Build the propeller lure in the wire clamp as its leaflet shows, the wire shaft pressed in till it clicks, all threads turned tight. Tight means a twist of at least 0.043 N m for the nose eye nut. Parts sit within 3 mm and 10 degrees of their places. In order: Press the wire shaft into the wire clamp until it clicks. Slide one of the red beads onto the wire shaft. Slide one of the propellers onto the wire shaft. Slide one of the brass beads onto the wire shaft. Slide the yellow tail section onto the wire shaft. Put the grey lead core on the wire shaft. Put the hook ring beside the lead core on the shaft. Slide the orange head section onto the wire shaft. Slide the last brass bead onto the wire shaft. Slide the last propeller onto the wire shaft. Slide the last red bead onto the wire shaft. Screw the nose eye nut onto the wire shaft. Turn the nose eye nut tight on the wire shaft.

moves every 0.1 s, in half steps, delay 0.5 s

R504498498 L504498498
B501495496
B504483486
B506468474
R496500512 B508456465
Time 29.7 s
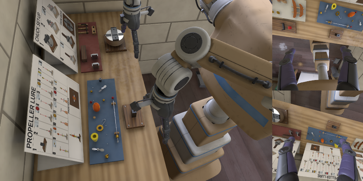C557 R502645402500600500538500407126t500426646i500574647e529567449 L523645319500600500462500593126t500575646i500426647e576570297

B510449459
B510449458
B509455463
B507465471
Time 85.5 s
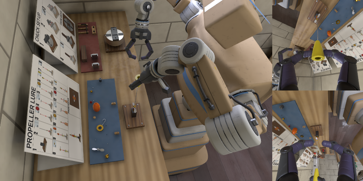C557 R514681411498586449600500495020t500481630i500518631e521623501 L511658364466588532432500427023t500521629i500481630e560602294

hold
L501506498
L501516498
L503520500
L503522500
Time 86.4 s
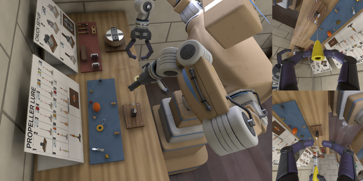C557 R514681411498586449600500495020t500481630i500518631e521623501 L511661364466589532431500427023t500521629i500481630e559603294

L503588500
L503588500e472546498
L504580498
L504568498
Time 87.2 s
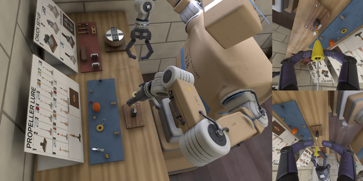C557 R514681411498586449600500495020t500481630i500518631e521623501 L511691364466589532432500427023t500521629i500481630e549617291

Lt500503500i500497500
Lt500505501i500495500
Lt500508502i500492500
Lt500504500i500494500
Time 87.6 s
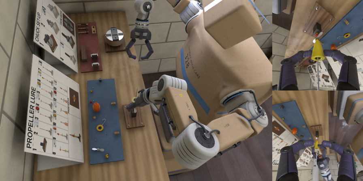C557 R514681411498586449600500495020t500481630i500518631e521623501 L511699364466589532431500427023t500521629i500481630e546624291

hold
hold
hold
R501500498t500499500i500501500
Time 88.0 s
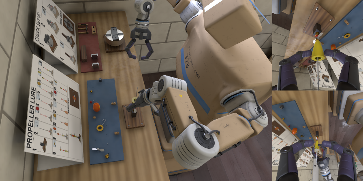C557 R514681411498586449600500495020t500481630i500518631e521623501 L511700364466588532432500427030t500525630i500478630e546624291

R488512499502494501500
R470526501502490501500 L504496498
R450542501503484500500 L514484488
R434554503502480501500 L525472476500502500500
R430562502502478501500 L532468462502504501500
R427566502502478501500e473526469 L537466448502508501500
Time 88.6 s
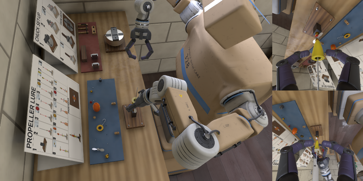C557 R514681411498586449600500495020t500481630i500519631e521624501 L511700364466588532432500427040t500529630i500472630e546624291

R427564502500478503500 L539466427502516501500
R426564504500478503500 L539464410502524501500
R424566503502478504500 L541464404502528501500e603522406
R424566503503478502500 L541466401500528500500e605520425
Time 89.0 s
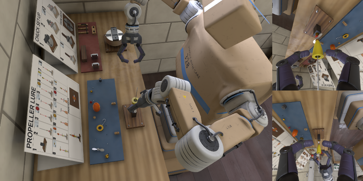C557 R504690411504587450600500507022t500481631i500519631e517629498 L513697362466588532431500427040t500529630i500472630e548623288

R426564501502478501500 L541466404501526498500
R430560502500480503500 L539468410503526500500
R446546503502484504500 L531474429503520500500
R462530502502488504500 L523478447500516500500
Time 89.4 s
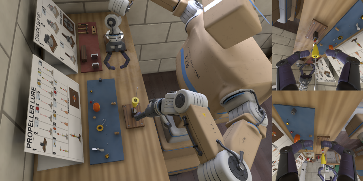C557 R488704412512587452597499524022t500481631i500519631e512635490 L521690348468587537424500435040t500529630i500472630e563623272

R480514501 L513488475
hold
hold
hold
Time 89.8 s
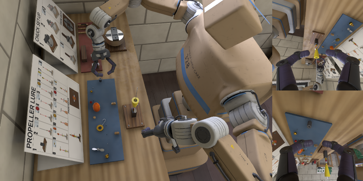C557 R472719413520587456592499539022t500481631i500519631e505640472 L529683327475586544413500451040t500529630i500472630e585629258

R503496502
hold
L500496503
hold
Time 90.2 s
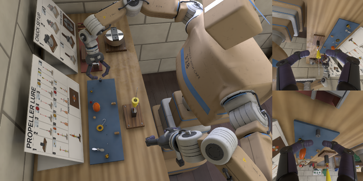C557 R466723413522588458590499545022t500481631i500519631e504643463 L533681320478586546410500457040t500529630i500472630e591631256

L500498503
hold
hold
hold
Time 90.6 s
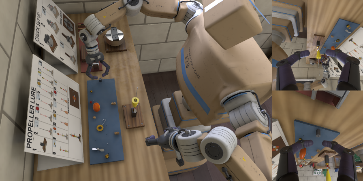C557 R466723413521588458590500544022t500481631i500519631e504643463 L533681320478586545410500457040t500529630i500472630e591631256

R503510502
R505522503499500502500
R505524503
R505520503
R504518501
R503514502
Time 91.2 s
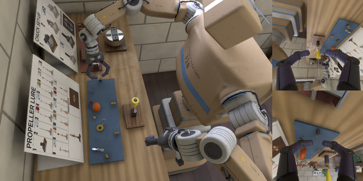C557 R466723413521588458590500544022t500481631i500519631e504643463 L532681320478586545410500457040t500529630i500472630e591631256

R503508502
R503502502500500500500
hold
Rt500506500i500495500
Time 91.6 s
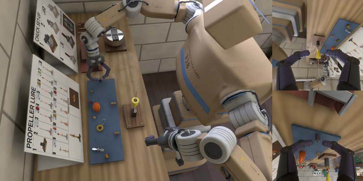C557 R467728413521588458590500544022t500481631i500519631e504646463 L532681320478586545410500457040t500529630i500472630e591631256

hold
Ri500495500
Rt500503500i500495500
Rt500500499i500494500
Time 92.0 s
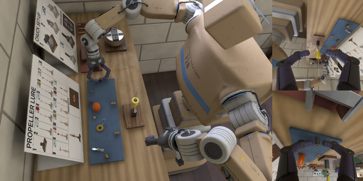C557 R467731413521588458590500544022t500481631i500519631e504648463 L532681320478586545410500457040t500529630i500472630e591631256

Rt500500498i500496498
Rt500503497i500494495
Rt500506496i500492494
R503494502
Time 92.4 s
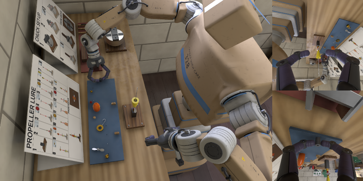C557 R467731413521588458590500544013t500486631i500515631e504648463 L532681320478586545410500457040t500529630i500472630e591631256

R503484502t500506497i500492496
R504472501
R511458495500504500500
R518444486500510500500i500491496
